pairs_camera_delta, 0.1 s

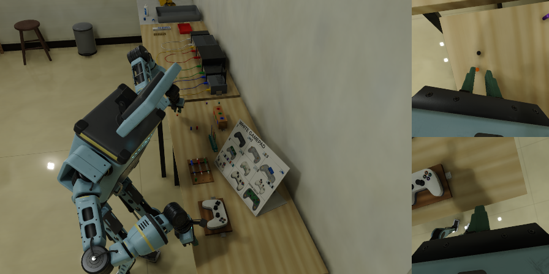R -44 432 1417, 33 70 64, 13 64 -76, 0. L -184 -172 2252, 8 47 88, 97 15 -17, 23. Base. Camera 1364, 2 -77 -64

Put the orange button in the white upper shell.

R: position x=+0 y=+0 z=+0 | L: position x=-4 y=+5 z=+0 | base forward=+0 left=+0 turn_left=+0.0
